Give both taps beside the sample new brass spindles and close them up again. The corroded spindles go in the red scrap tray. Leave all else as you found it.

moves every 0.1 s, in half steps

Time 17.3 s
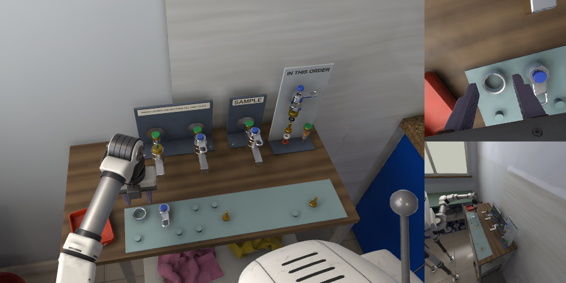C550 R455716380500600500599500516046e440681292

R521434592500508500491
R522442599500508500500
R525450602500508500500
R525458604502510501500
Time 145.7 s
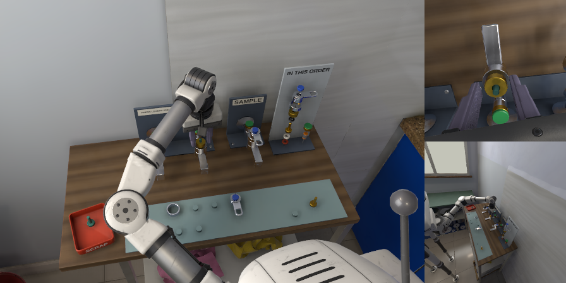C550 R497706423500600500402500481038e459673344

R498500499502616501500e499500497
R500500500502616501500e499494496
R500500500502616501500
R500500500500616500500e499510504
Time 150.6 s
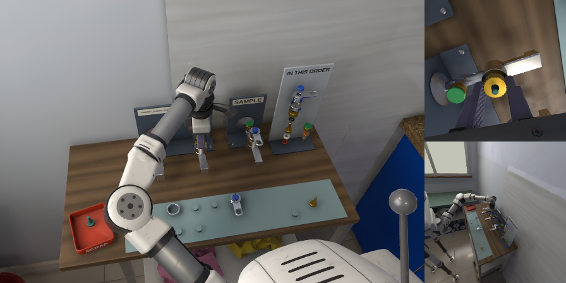C550 R497705423500600500519500402028e461664340

R501498498501384498500
R503498499500392500510
R503498499498430499500
hold
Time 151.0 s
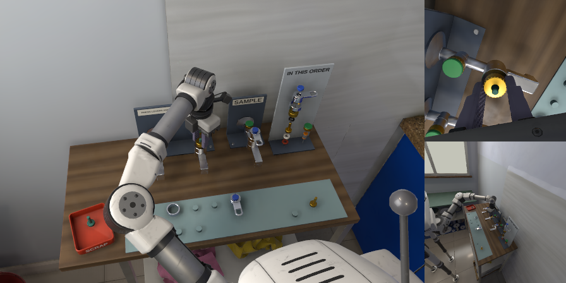C550 R497705423500600500573500431030e462661339

R501498498501496498500
hold
R500500500500500500500
R499500502500508500500
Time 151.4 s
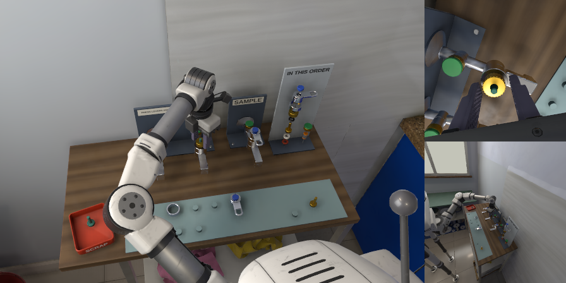C550 R497705422500600500573500431038e462661339

R500500500500546500500e493520508
R500500500500588500500
R500502500502612501500
R499500502502616501500
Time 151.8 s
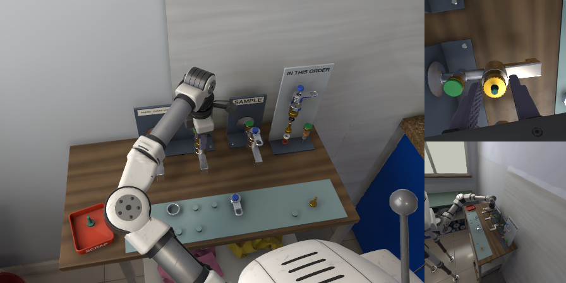C550 R497705422500600500519500402038e460665340

R500500500502616501500
R500500500502616501500
R500502500502616501500
R500500500502616501500
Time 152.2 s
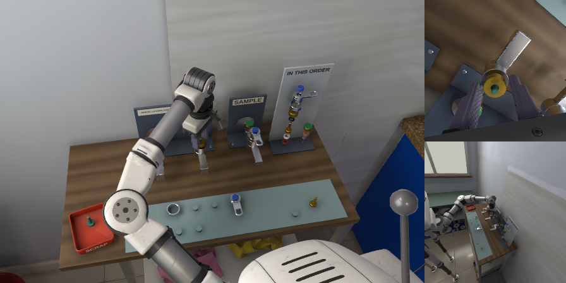C550 R497705422500600500440501420038e459671342

R500500500501616503500
R500500500501616503500e500510506
R500500500500616500500e501500503
R500500500500616500500
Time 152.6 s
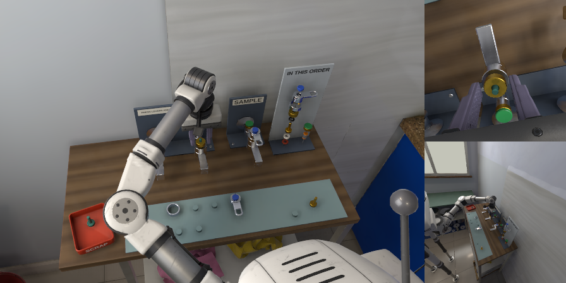C550 R497705423500600500400500491038e458673343

R500500500502616501500e500500500
R500500500502616501500e501496498
R500500500502616501500
R500500500500616500500e501506504
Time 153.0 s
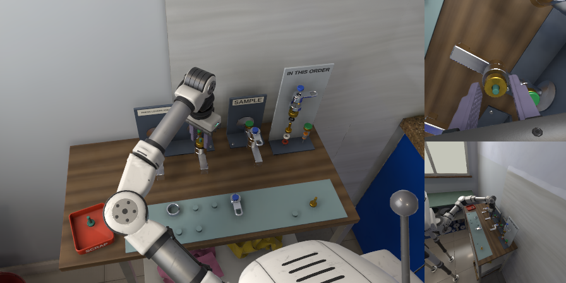C550 R497705422500600500427500568038e458674343

R500502500500616500500e501496498
R500500500502616501500
R500500500502616501500e499504502
R500500500502616501500e501494498
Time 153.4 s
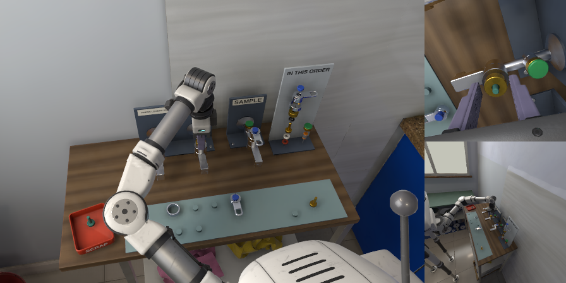C550 R497705423500600500501500600038e458674344

R500502500499616502500
R500500500501616503500e501502503
R502500501502616501500e501492498
R498500499500616500500
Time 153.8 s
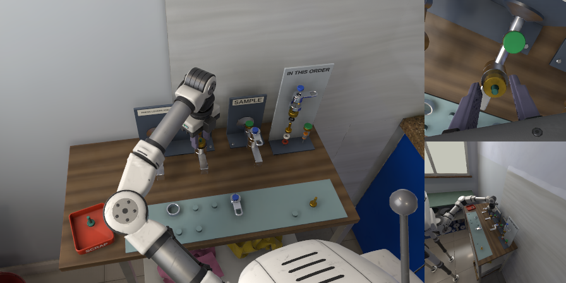C550 R497705423500600500575500566038e458673343

R500500500500616500500
R500502500500616500500e500504500
R500502500502608501500e501490496
R500498500502596501462
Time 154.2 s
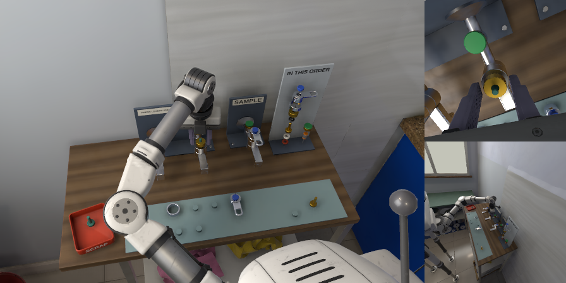C550 R497706422500600500600500493038e458674343

R500498500502566501500
R500502500500536500500
R500502500500514500500
R500500500
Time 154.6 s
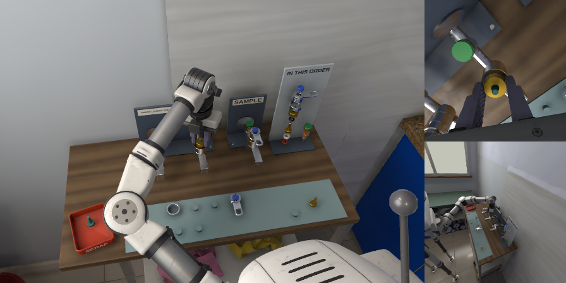C550 R497706423500600500595500469027e458675344

hold
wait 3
R500498500500456500500
R500498500498412499500
R500498500498392499500
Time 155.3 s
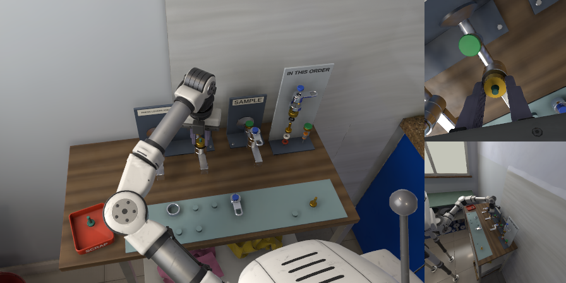C550 R497706423500600500600500498027e458674343

R500498500498392499500
R500496500498392499500
R500496500498390499500e508468490
R500496500498390499500
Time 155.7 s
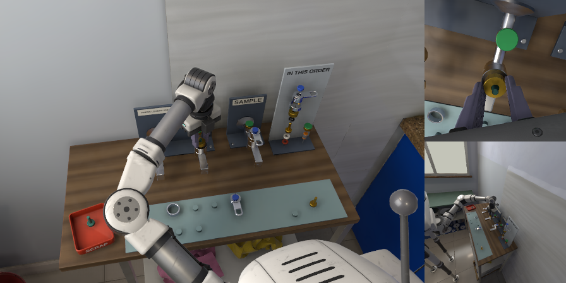C550 R497705423500600500572500569027e459668341

R501496498498390499500
R501496498498390499500
R501496498498390499500e504494499
R501496498498390499500
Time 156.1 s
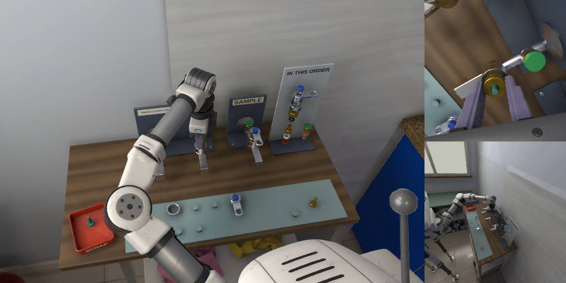C550 R497705423500600501501499600027e461664340

R501496498499392497500e501502504
R501496498499392497500e499502502
R501496498497390497500e501500503
R501496498497390497500e501504504
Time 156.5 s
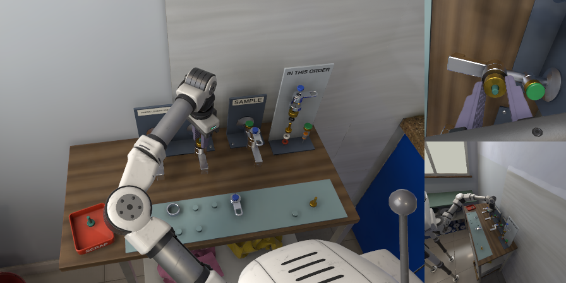C550 R497705423499600501430499572027e461664340

R501496498497390497500
R501496498499390497500e499502502
R501496498499390497500e499504502
R501496498499390497500e500502500
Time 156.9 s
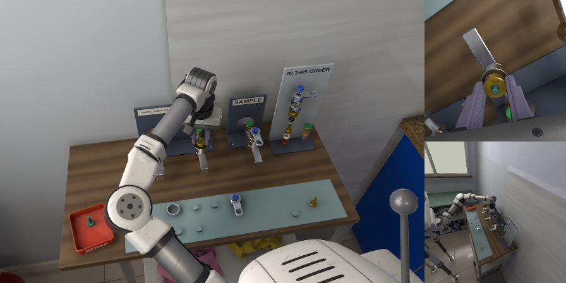C550 R497705423499600500400499501027e461664340

R501496498499390497500e497506501
R501496498499390497500
R501496498499392497500e499500497
R501498498501392498500e498504499
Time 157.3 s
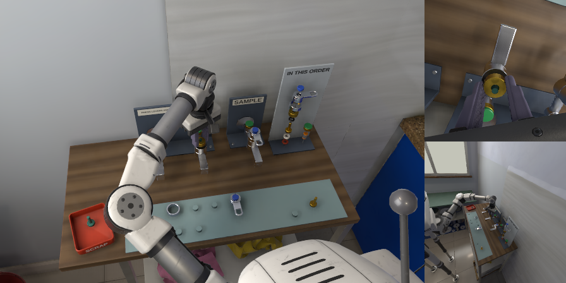C550 R497704423500600500429500430027e461663340

R500502500498390499500e499502497
R500500500498390499500e499504502
R500498500500398500500
R500496500500434500500
